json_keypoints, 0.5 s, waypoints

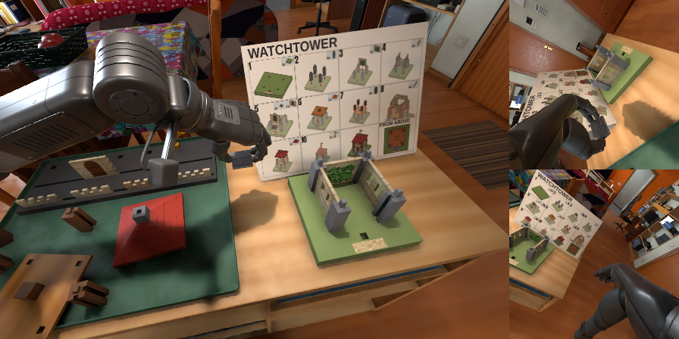R 429 -432 306, 0 0 -100, 98 22 0, 96, tips 15 -12 123, 21 106 124, 4 106 125, -13 107 122, -28 104 102. L 534 107 133, 33 12 -94, -33 94 0, 35, tips 15 -21 124, 24 -71 125, 7 -72 125, -10 -43 56, -22 -42 51. Base. Camera 250 15 421, 65 16 -74, 17 -98 -6
{"right": {"points": [429.3, -432.0, 426.3, 372.6, -444.7, 306.4, 485.8, -419.2, 306.3], "thumb": [15.0, -12.1, 123.1], "index": [21.1, 105.6, 124.2], "middle": [4.0, 106.3, 125.3], "ring": [-12.5, 106.7, 121.6], "little": [-28.1, 104.4, 102.2]}, "left": {"points": [493.9, 92.7, 245.6, 524.6, 132.7, 133.3, 542.8, 80.8, 133.3], "thumb": [15.2, -21.4, 124.5], "index": [24.0, -71.3, 125.2], "middle": [6.7, -71.5, 125.0], "ring": [-9.9, -42.8, 55.6], "little": [-21.9, -41.9, 50.8]}, "base": [0.0, 0.0, 0.000]}

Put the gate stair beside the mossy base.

{"right": {"points": [429.3, -432.3, 426.3, 372.7, -445.1, 306.3, 485.9, -419.6, 306.2], "thumb": [14.9, -12.0, 123.1]}, "left": {"points": [432.0, -96.9, 288.2, 465.2, -65.1, 175.6, 478.6, -103.1, 176.0], "thumb": [16.0, -37.8, 121.0], "index": [22.4, -64.2, 123.9], "middle": [6.3, -64.3, 122.8], "ring": [-10.0, -43.1, 55.2], "little": [-21.5, -41.9, 50.7]}, "base": [-0.2, 0.0, 0.000]}
